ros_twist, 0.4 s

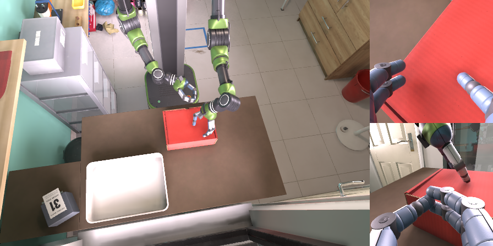R 527 61 134, 87 49 -9, 49 -87 0, 0, tips 0 -4 142, 12 2 145, -12 2 145. L 700 67 127, 41 -36 -84, -83 -53 -18, 71, tips 0 45 146, 12 -43 147, -12 -43 146. Base. Camera 1071 -113 1171, -37 9 -93, 17 99 3

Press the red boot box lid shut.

right_twist: {linear: {x: -0.017, y: -0.045, z: 0.018}, angular: {x: -0.09, y: 0.02, z: -0.02}}
right_gripper: {position: 0.008}
right_thumb: {thumb_x: 0.000, thumb_y: -0.027, thumb_z: 0.005}
right_index: {index_x: 0.000, index_y: 0.027, index_z: 0.003}
right_middle: {middle_x: 0.000, middle_y: 0.025, middle_z: 0.003}
left_twist: {linear: {x: 0.000, y: 0.000, z: 0.036}, angular: {x: 0.00, y: 0.01, z: 0.01}}
left_gripper: {position: 0.060}
left_thumb: {thumb_x: 0.000, thumb_y: -0.010, thumb_z: -0.003}
left_index: {index_x: 0.000, index_y: 0.012, index_z: 0.000}
left_middle: {middle_x: 0.000, middle_y: 0.012, middle_z: 0.000}
cmd_vel: {linear: {x: 0.000, y: 0.000}, angular: {z: 0.000}}
